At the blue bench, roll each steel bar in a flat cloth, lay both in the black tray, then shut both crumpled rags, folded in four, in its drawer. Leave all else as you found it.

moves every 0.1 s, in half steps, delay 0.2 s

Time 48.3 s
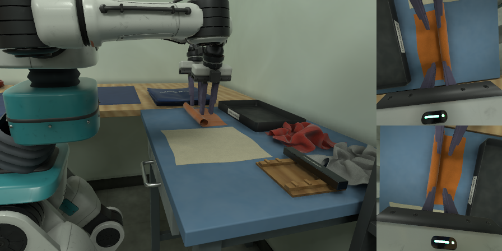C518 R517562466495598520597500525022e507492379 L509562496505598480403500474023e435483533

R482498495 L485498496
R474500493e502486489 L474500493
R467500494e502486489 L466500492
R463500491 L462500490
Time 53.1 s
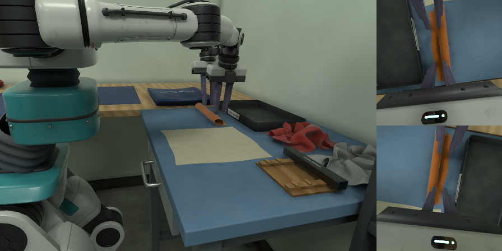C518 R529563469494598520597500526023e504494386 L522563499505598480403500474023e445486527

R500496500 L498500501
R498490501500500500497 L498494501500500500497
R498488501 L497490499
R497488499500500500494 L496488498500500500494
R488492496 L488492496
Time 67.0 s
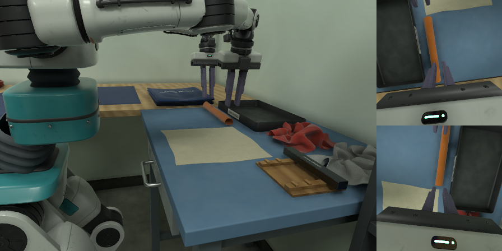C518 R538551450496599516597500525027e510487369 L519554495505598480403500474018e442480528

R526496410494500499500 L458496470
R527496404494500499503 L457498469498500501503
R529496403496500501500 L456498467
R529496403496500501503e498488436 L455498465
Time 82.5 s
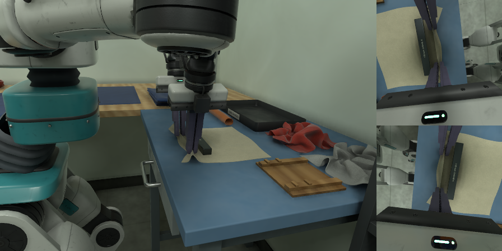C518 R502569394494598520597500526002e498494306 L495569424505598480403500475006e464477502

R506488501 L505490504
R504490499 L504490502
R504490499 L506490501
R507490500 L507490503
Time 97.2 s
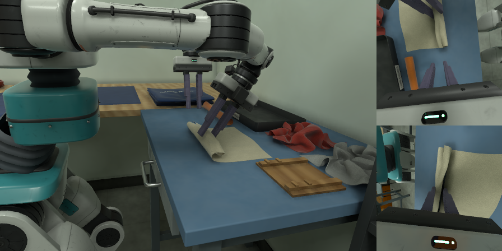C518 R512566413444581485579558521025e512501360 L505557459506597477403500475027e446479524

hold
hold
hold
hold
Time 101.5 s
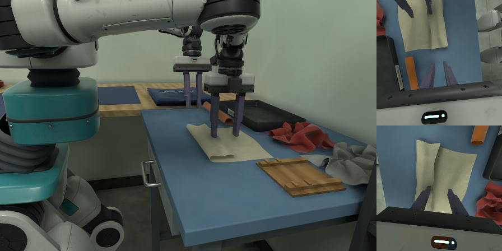C518 R527566414500600500597501525056e511488342 L505557459506597477403500475027e446479524

R512506485
R511504481
R510502476
R510502472
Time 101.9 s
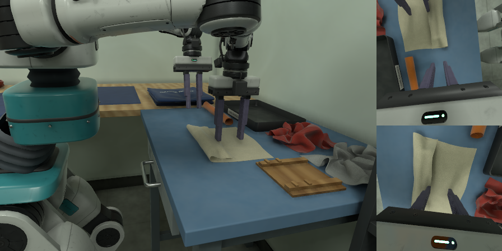C518 R530567410500600500597501525056e511489339 L505557459506597477403500475027e446479524

R512500468
R513500465
R513500462
R513502462
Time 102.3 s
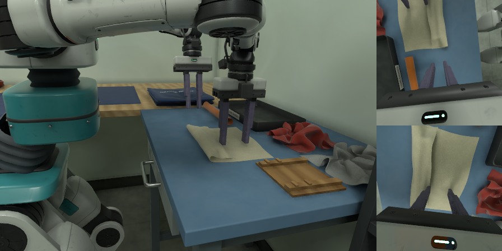C518 R533567404500600500597500525056e510489333 L505557459506597477403500475027e446479524

R513502462
R510502464
R509500470500500500500
R508500476e493494483
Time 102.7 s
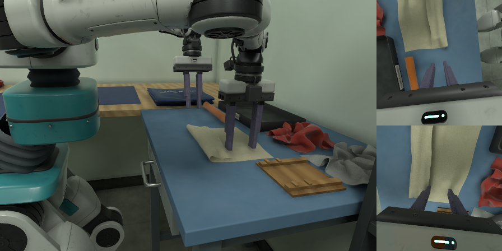C518 R535568396500600500597500525056e508490327 L505557459506597477403500475027e446479524

R507500481
R503500491
hold
hold
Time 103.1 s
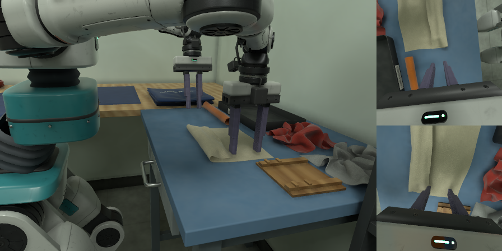C518 R536568392500600500597500525056e507489324 L505557459506597477403500475027e446479524

R497492502
R492484506 L497500499
R487478509 L494500499
R485478510 L494500499
R486482512 L494500499e497492499
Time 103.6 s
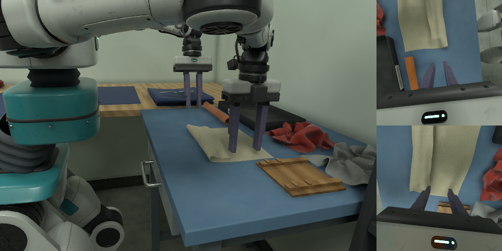C518 R535565392500600500597500525056e507488324 L505557459506597477403500475027e446479524

R485488513 L493500497500500500497
R478494515 L491500497
R473498518 L489500495499500498500
R468500521 L488500493499500496500
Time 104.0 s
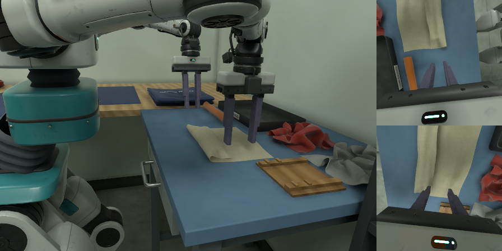C518 R532562395500600500597500525056e507486325 L503557458506597477403500475027e445478525

R466500525 L486502493499500496494
R462500526 L483502490501500494500
R459500528500500500497 L482502488501500494496
R460500527500500500497 L485502488500500493500
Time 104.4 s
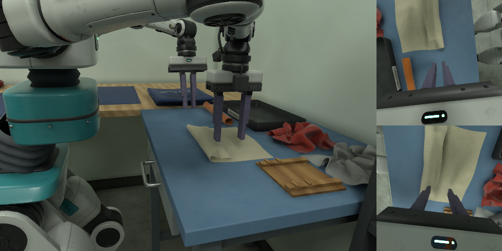C518 R525562400500600500597500525056e508486328 L501557457509597477403503475018e443477526

R463502527 L483502490500500493497
R466502525 L482502488502500492500
R472502519 L484502487502500492500
R480500513 L485502488500500493500
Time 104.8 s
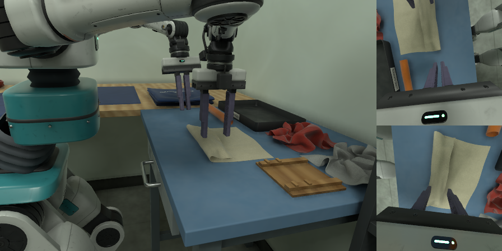C518 R516562406500600500597500525053e509486332 L497557454514596477404508475011e442476527

R487502509 L486502490501500494496
R493506504e501496504 L486504490503500493500
R498512501 L486506490503500493495
R500516500 L487508492501500494500
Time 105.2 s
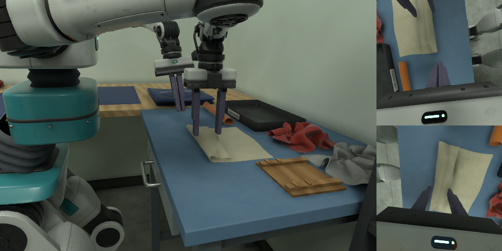C518 R512562409500600500597500525053e509485334 L494558452520596479404514475005e441475527

R500520500 L488508493501500494500
R500520500 L492506496501500494500
R500516500 L492504496501500494500e499492498
R500508500
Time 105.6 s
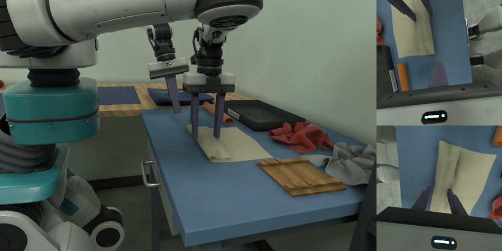C518 R512566409500600500597500525053e510487335 L491560450524595480405519475000e440475527

hold
hold
R500500500500500500496
hold
hold
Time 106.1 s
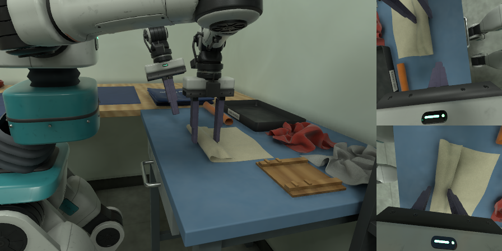C518 R512568409500600500597500525053e510487335 L490560450526595480405521475000e440474527

hold
hold
hold
R500500500500500500492
hold
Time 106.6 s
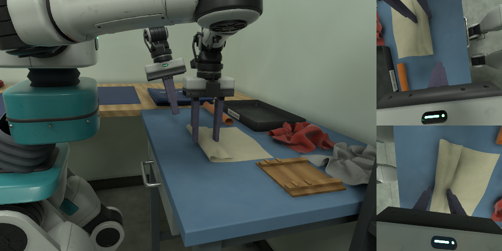C518 R512568409500600500597500525049e510487335 L490560450526595480405521475000e440474527

hold
hold
R500500500500500500489
hold
hold
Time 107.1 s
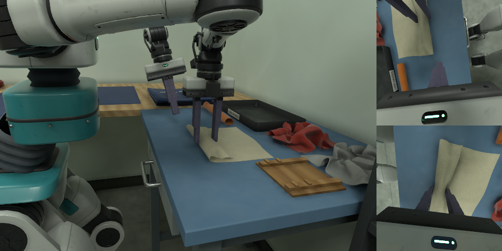C518 R512568409500600500597500525030e510487335 L490560450526595480405521475000e440474527

R500500500500500500497
hold
hold
R500500500500500500490
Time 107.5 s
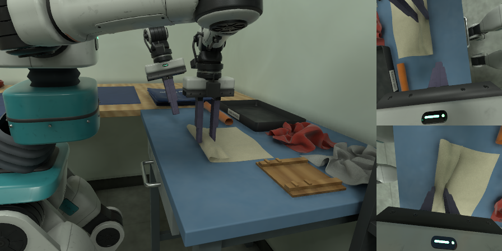C518 R512568409500600500597500525028e510487335 L490560450526595480405521475000e440474527

R500500500500500500490
R500500500500500500490
R500500500500500500490
R500500500500500500490
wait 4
R500500500499500506500 L501502497
R500498500497500514500 L500502493501500497500
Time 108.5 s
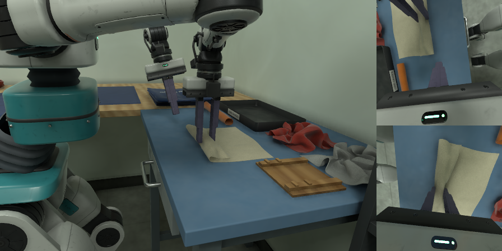C518 R512568409500600500597500525026e510487335 L490560450526595480405521475000e440474527

R497498499496500519500 L501504490
R497498499495500521500 L498504489502500496500
R497496499493500522500 L499504488501500494500
R497496499494500523500 L499504488501500494500
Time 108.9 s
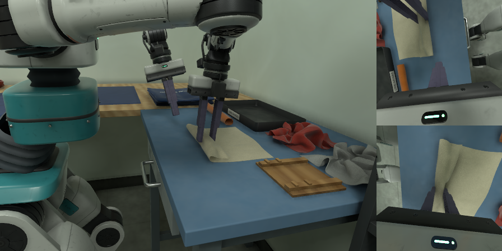C518 R512567408487599497596514525026e511489337 L490561448528594481406523475000e442474526

R497496499495500525500 L500504486501500494500
R497496499493500526500 L500504483501500494500
R499498498490500528500 L504506478501500494500
R498498501490500531500 L505510472501500494500
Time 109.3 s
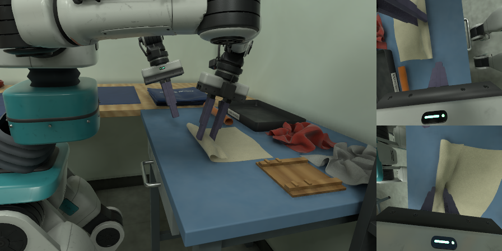C518 R512567408468594492591533524026e512492343 L490562445532593482407527475000e445474524

R497498499492500534500 L507510464502500492500
R497496499492500534500 L506510459502502492500
R497498499493498526500 L508510458501502494500e536500461
R497498499495498518500 L510510462501500497500
